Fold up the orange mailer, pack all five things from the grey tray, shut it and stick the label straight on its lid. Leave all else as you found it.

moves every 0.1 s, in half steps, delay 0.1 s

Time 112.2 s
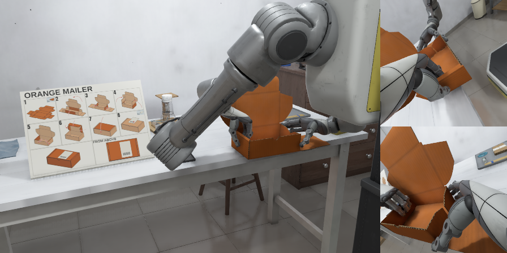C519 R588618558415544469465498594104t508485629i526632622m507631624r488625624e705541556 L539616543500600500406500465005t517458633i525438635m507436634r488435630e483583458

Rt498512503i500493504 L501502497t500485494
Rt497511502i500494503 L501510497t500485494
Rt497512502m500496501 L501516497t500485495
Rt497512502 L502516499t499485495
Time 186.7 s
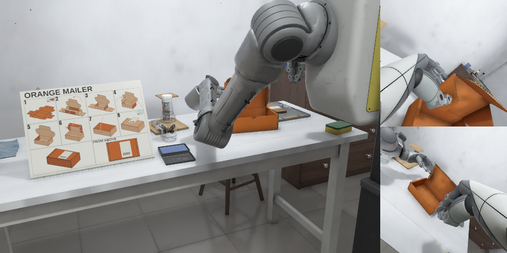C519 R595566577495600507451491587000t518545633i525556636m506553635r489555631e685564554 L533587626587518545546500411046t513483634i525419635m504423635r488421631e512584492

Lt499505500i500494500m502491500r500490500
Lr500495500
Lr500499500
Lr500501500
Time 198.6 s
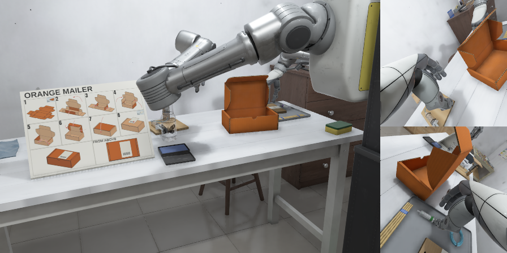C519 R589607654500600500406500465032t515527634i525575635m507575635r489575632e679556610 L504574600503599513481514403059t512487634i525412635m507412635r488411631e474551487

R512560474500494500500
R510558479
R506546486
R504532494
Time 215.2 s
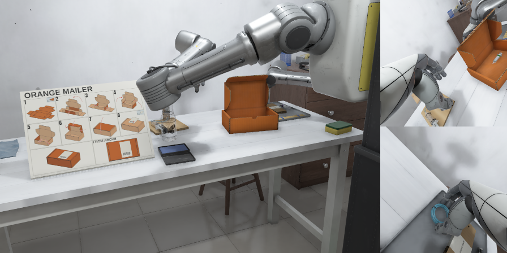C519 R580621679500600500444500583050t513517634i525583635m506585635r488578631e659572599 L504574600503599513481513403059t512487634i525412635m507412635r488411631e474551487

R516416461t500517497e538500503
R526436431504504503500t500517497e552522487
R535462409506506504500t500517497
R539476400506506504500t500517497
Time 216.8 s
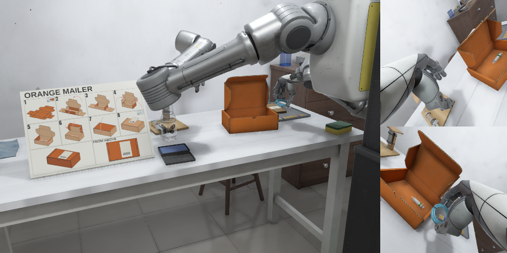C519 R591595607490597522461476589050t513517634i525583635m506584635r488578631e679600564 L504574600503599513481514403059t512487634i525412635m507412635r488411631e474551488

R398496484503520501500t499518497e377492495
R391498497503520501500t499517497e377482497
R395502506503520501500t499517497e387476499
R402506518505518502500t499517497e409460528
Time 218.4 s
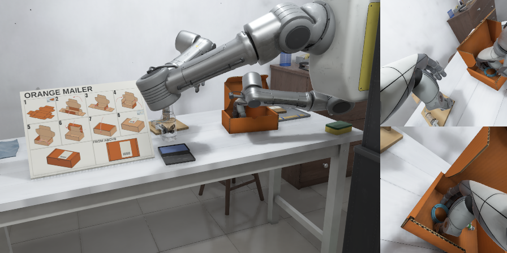C519 R548622615500600500484500599050t513517634i525583635m506584635r488578631e639586576 L504574600503599513481514403059t512487634i525412635m507412635r488411631e474551488

Rt498517497
Rt499511499i499493500m500497500
Rt500502500i500499500m500499500
Rt500499500i500501500m500501500r500501500
hold
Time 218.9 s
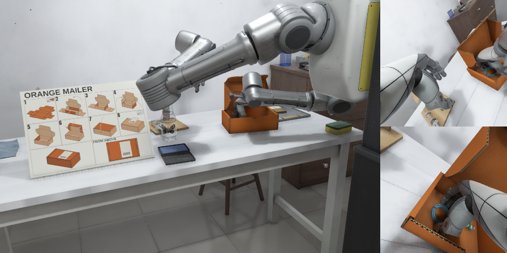C519 R548622615500600500484500599052t513516634i525584636m506585635r488578631e639586576 L504574600503599513481514403059t512487634i525412635m507412635r488411631e474551488

Rt500499500i500501500m500501500r500502500
Rm500501500r500502500
Rt499496500i500504500m500505500r500504500
Rt499494500i500507500m500508500r500510500
Rt499496500r500511500
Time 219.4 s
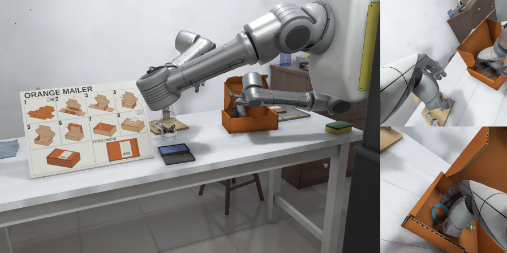C519 R548622615500600500484500599059t512513634i525587636m507589635r488583631e639586576 L504574600503599513481514403059t512487634i525412635m507412635r488411631e474551488

hold
Ri499501500m500501500
hold
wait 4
R503460501513502503500t501503500i500498500m500497500r500497500
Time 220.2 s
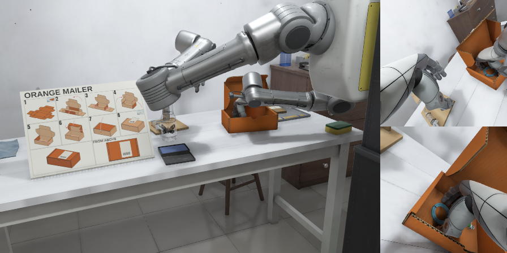C519 R548622615500600500484500599067t512510634i525592636m507593635r488592631e639586576 L504574600503599513481514403059t512487634i525412635m507412635r488411631e474551488

R504424503525504505500t501507500i500495500m500494500r500494500
R510418497534504505500t502509500i500491500m500491500r500491500
R517426489535502503500t502510500i500490500m500490500r500490500e510494515
R524428468526500503500t502510500i500489500m500489500r500489500e511496512
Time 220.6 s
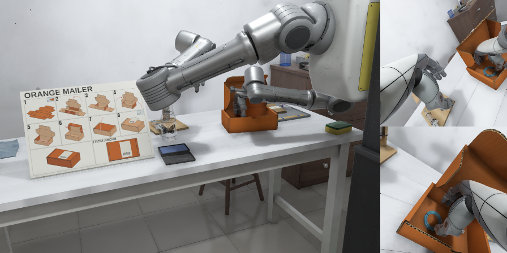C519 R548610616497599516486484598055t513516634i525587636m507587635r488586631e640585577 L504574600503599513481514403059t512487634i525412635m507412635r488411631e474551488

R534428447517498503500t501509500i500495500m500489500r500495500
R555444441504494500500t500502500i500494500m500495500r500495500
R579466447496490497500t500502500i500496500m500497500
R597484467494484496500t499500500i500498500e585520509
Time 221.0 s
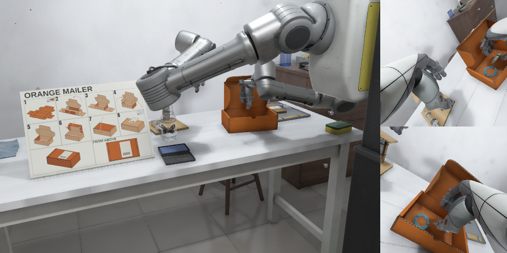C519 R556596607494596529485471594034t515526634i525577636m507575635r488577631e644586578 L504574600503599513481514403059t512487634i525412635m507412635r488411631e474551488

R608496484496480497500t500507499i500497499m500497499e609514517
R613500492496478497500t500501500i500499500m500499500e623510514
R611500498496476497500t500503500i500497500m500499500e629502511
R598502513497472495500t500499500i501500500m500501500e631484519
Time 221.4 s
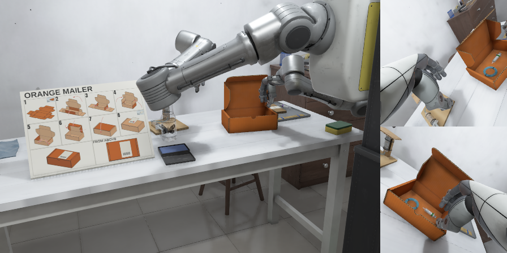C519 R580594602491596525469474591028t515529634i525573635m507573635r488574631e674590580 L504574601503599513481514403059t512487634i525412635m507412635r488411631e474551488

R580502529501468493500t500499500i500501500e625466526
R554502545504466491500
R534502554505464493500
R524502557505464493500
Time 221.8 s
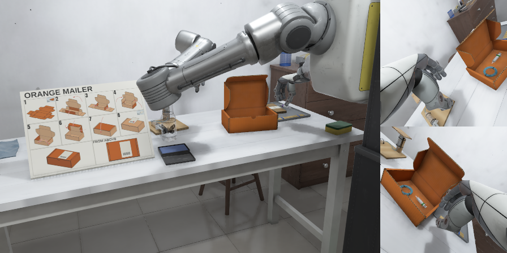C519 R594595609491597524447475581029t515528634i525573635m507573635r488574631e697581587 L504574600503599513481514403059t512487634i525412635m507412635r488411631e474551487

R523500560508464494500
R523502560508464494500
R522502561508464494500
R522502561507464492500
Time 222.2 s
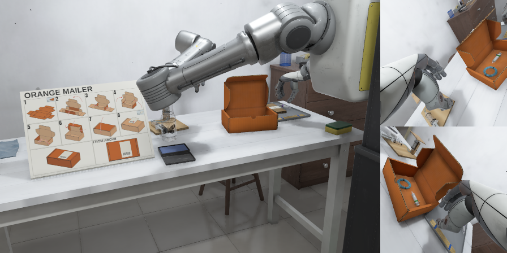C519 R598595622490596527426475562029t515528634i524573635m507574635r488574631e711568593 L504574600503599513481514403059t512487634i525412635m507412635r488411631e474551487

R523502558505464493500e547422530
R523502558506464495500e539420529
R522502561506464495500e530424528
R522502561507464492500e521424528
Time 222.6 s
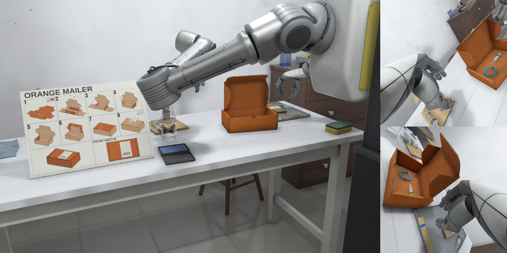C519 R602596635488595529411477539029t515528634i524573635m506574635r488574631e719552599 L504574600502599513481514403059t512487634i525412635m507412635r488411631e474551487

R523504560507464492500e511420530
R523508560506464495500e501416533
R522510561506464495500
R522508561507464492500
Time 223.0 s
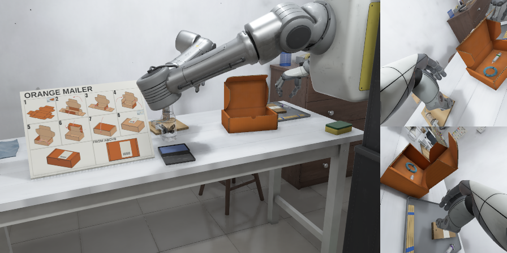C519 R607598648485594530403481512029t515528634i524573635m506574635r488574631e720534606 L504574600502599513481513403059t512487634i525412635m507412635r488411631e474551487

R520508557505466493500
R516506546504474494500
R517502538504482496500e446408534
R515502530504484496500e450432525 Le500504504
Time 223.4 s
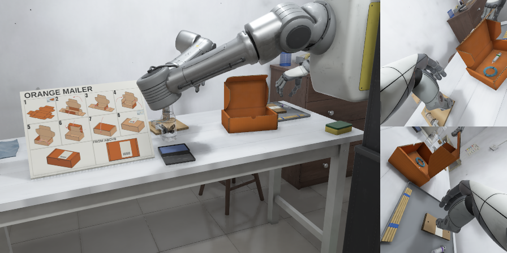C519 R610600658483594530402485491029t515528634i525573635m507574635r488574631e714517612 L504574601502599513481513403059t512487634i525412635m507412635r488411631e474551487

R514502527504486494500e463472516
R508504529504480491500e487534505
R514510542504470491500e493578499
R520512553505464493500e479580502
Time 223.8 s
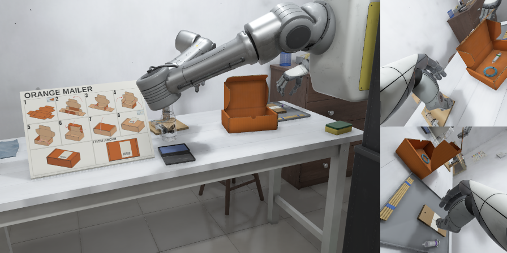C519 R613601667483593532404491475029t515528634i525573635m507574635r488574631e708516615 L504574600503599513481514403059t512487634i525412635m507412635r488411631e474551487

R520510557505462493500
R520510557506464490500
R520510557509464491500
R516508541505474493500
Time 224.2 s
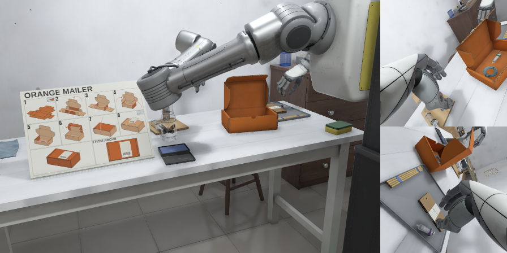C519 R617604680479593531414497449029t515528634i524573635m506574635r488574631e698527617 L504574601502599513481513403059t512487634i525412635m507412635r488411631e474551487

R509504518503488496500
hold
hold
R501502497
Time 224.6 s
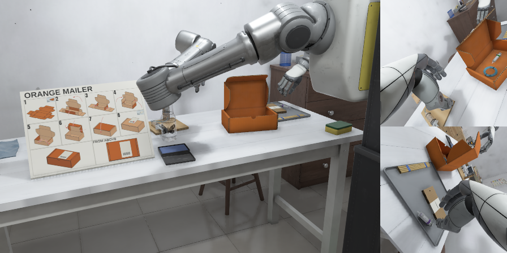C519 R618605684477593530419499442029t515528634i525573635m507574635r488574631e694528618 L504574600502599513481513403059t512487634i525412635m507412635r488411631e474551487

R501526497501502497500
R501552497499504498500
R500564500500504500500e466538499
R497560504
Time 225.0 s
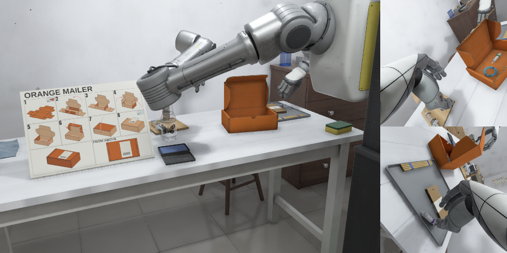C519 R618612684479593530418500443029t515528634i525573635m507574635r488574631e691533617 L504574600502599513481513403059t512487634i525412635m507412635r488411631e474551487

R496546504
R496528504
R499512503
hold
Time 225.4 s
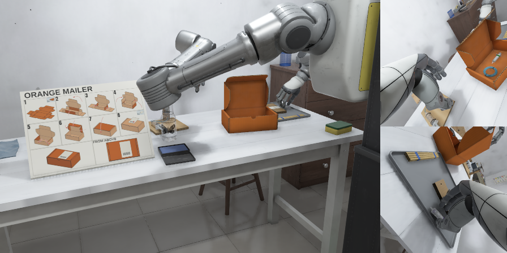C519 R618620685479593531417500444029t515529633i525573635m507574635r488574631e686538617 L504574600502599513481514403059t512487634i525412635m507412635r488411631e474551487

Rt500500501
hold
Rt500499501i500498500m500499500r500498500
Rt500502501i500495500m500496501r500495500
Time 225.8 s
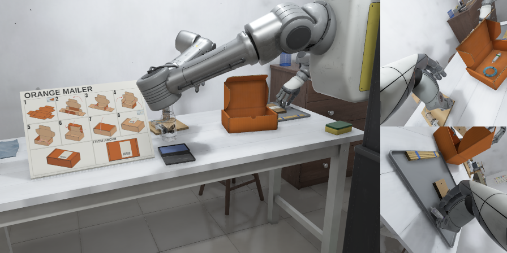C519 R618620685479593532417501444028t515529634i525573635m507574635r488574631e685538617 L504574600503599513481514403059t512487634i525412635m507412635r488411631e474551488

Rt500503500i500495500m500496500r500495500
Rt501504500i500495500m500495500r500495500
Rt501504500i500495500m500494500r500495500
R498510496i500495500r500495500
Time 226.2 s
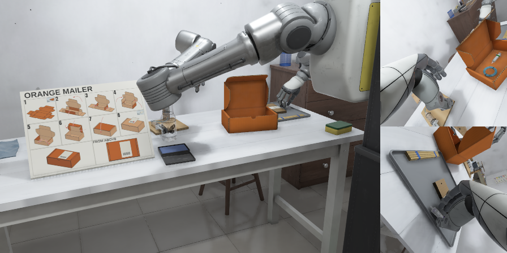C519 R618620686480593532417501444021t515531634i525567636m506568635r488568631e686538617 L504574600502599513481514403059t512487634i525412635m507412635r488411631e474551488

Rt501504500i500494500m500495500r500495500
Rt501505500i500494500m500494500r500495500
Rt501506500i500494500m500494500r500494500
Rt501506500i500494500m500494500r500494500
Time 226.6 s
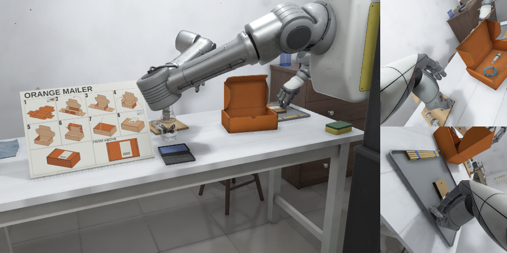C519 R618620686480593532417501444013t515531635i525560636m506561636r488561632e685537617 L504574600502599513481514403059t512487634i525412635m507412635r488411631e474551488

Rt501508500m500495500r500495500
Rt501509499
Rt502510499
Rt502511499
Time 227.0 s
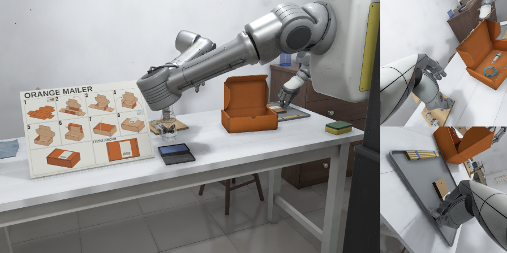C519 R618620686480593532417501444006t516533636i525555636m506555636r488556632e685537617 L504574600502599513481514403059t512487634i525412635m507412635r488411631e474551488

Rt501505499i500497499m500499499r500499500
Rt501511497i499492497m500496498r500496500
Rt501510497
Rt501511497
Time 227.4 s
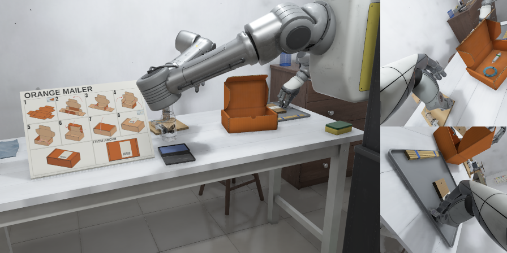C519 R617621686479593531417501444003t516536635i525556636m507556636r488554632e685538617 L504574600502599513481514403059t512487634i525412635m507412635r488411631e474551487

Rt501511497
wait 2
R503504496
R502502499
R497502499500504500500
R493502495500508500500
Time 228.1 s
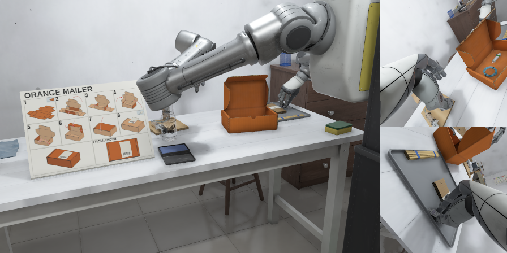C519 R617620686479593531417500444003t516536635i526555636m507555636r488551632e685538617 L504574600503599513481514403059t512487634i525412635m507412635r488411631e474551487

R494502492500510500500
R494502492498508501500
R495502494
R497502495500502500500
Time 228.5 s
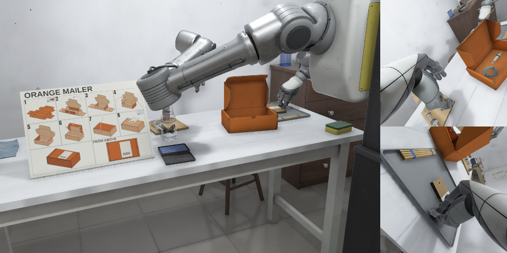C519 R616620685481593532414500449003t516536635i526555636m507555636r488551632e687537617 L504574600502599513481514403059t512487634i525412635m507412635r488411631e474551487

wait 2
Rt501508498i498495498
Rt500503499i499498499m500499499
Rt500499500i500501500m500501500
Rr500501500
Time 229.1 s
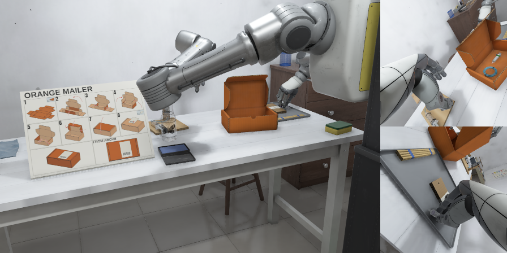C519 R615620685482593533414500450004t516535635i525556636m507555636r488551632e687537617 L504574600502599513481514403059t512487634i525412635m507412635r488411631e474551487

Rt500499500i500501500m500502500r500502500
Ri500501500m500502500r500502500
Rt500497500i500503500m500503500r500504500
Rt499495499i500508500m500508500r500508500
Rt499492499i500511500m500511500r500511500
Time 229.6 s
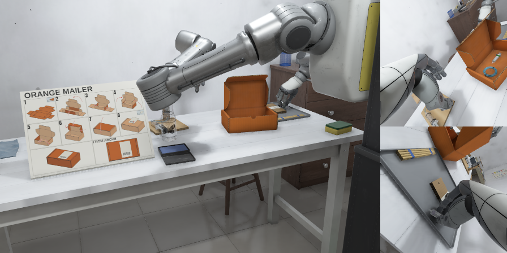C519 R615621685482593532414500450012t515532635i525560636m507560636r488557631e687537617 L504574600502599513481513403059t512487634i525412635m507412635r488411631e474551487

Ri500511500m500511500r500513500
Rt500499500i500509500r500510500
Rt500503500i499504500r500506500
Rt501504500
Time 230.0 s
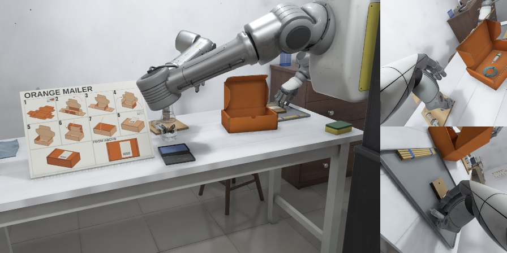C519 R615621685481593532414500450027t515528634i525572636m507571636r488570631e687537617 L504574600502599513481514403059t512487634i525412635m507412635r488411631e474551487

Ri500499500
R503498501498498501500
R510498506491488500500
R517498507485480501500
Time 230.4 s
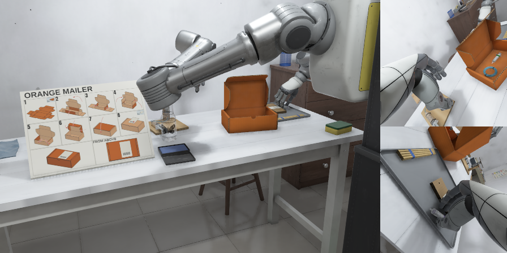C519 R616621685481593531415500448024t515530634i525571636m507571636r488571631e687538617 L504574600502599513481514403059t512487634i525412635m507412635r488411631e474551487

R511502499487484502500
R504506494494494501500
R502504495
hold
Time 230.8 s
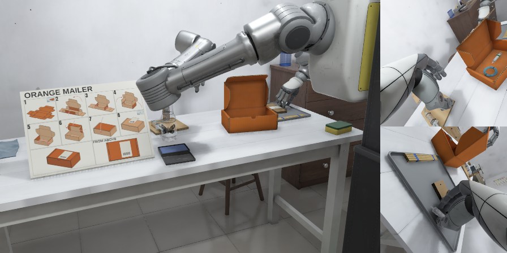C519 R617622686477595522420494441023t515531634i525570635m507571636r488571631e673540618 L504574600503599513481514403059t512487634i525412635m507412635r488411631e474551487

hold
hold
Rt500503500i500497500m500496500r500496500
Rt501504500i500495500m500494500r500495500
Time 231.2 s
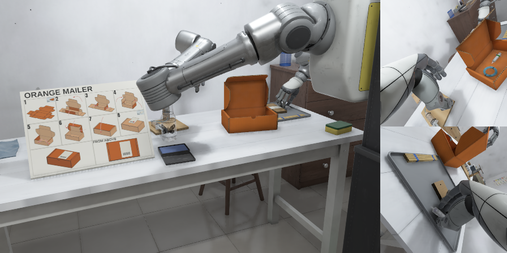C519 R617622686477595522419494441023t515531634i525570635m507571636r488571631e672540617 L504574600503599513481514403059t512487634i525412635m507412635r488411631e474551487

Rt501505500m500494500r500495500
Rt501504500i500494500m500494500r500495500
Rt501504500i500494500m500494500r500495500
Rt501504500i500493499m500494499r500495500
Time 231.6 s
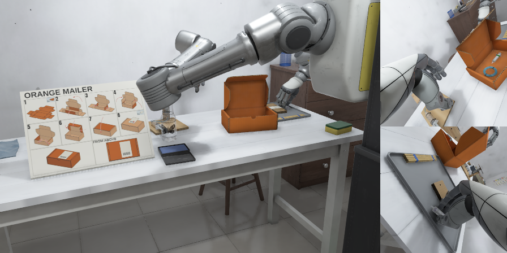C519 R617621686477595522420494441011t516537634i525566636m507562636r488563632e672540618 L504574600503599513481514403059t512487634i525412635m507412635r488411631e474551487

Rt501504500i500492499m499494499r500494500
Rt500501499i500497499m499499499r500494500
Rt501508497i499495498m500498499
Rt501509497
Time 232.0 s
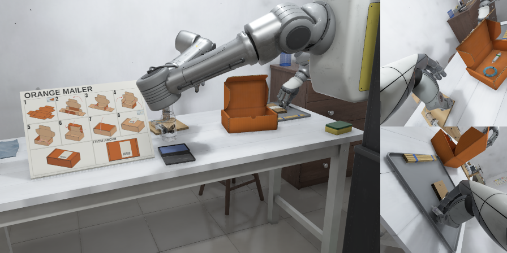C519 R617621686477595522419494441008t516537634i525563636m506560635r488556632e672540618 L504574600503599513481514403059t512487634i525412635m507412635r488411631e474551487

Rt501508498
Rt500507498
Rt500507498
Rt500507498
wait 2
R506490495
R511470490
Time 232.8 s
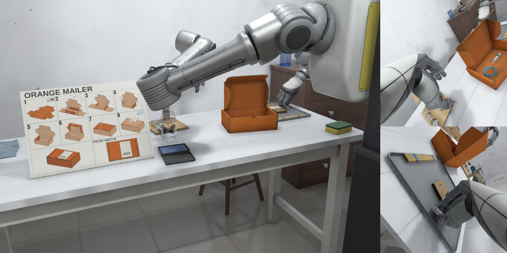C519 R617621686477595522419494441007t517538634i525563636m507560636r488555632e672540618 L504574600503599513481514403059t512487634i525412635m507412635r488411631e474551487

R513438478500506500500t500508498i499495499m499497499
R513418460499512503500t500509497i499494498
R505432444496522504500t500510497i499493498m500496498
R491458437495530507500t501511496i499492497r500499500e585460486
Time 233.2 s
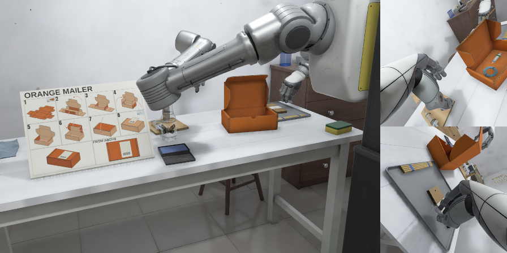C519 R619609680479595523416494446006t517539634i525563636m506560636r488555632e697531617 L504574600503599513481514403059t512487634i525412635m507412635r488411631e474551487

R481474436493536508500t501512496i499492497
R477480436493538508500t501513496i499491497m499496498
R477482436493538508500t501514495m499495498
R480482438496536509500t501515495i498490497
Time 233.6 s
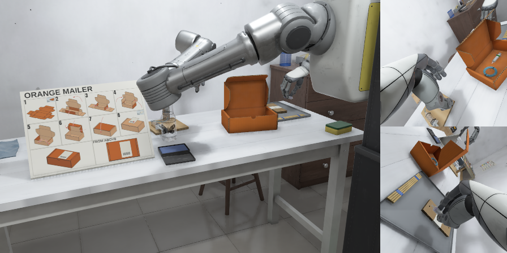C519 R615604667481595524405489471006t517539634i525562636m506560635r488554632e710520614 L504574600503599513481513403059t512487634i525412635m507412635r488411631e474551487

R484484450497530508500t501516495
R487488462496520506500t501516495i498489496e496456504 Le502502504
R490490467496514504500t501516495e516514492
R490494467496514504500t500516494m500494497e532554484
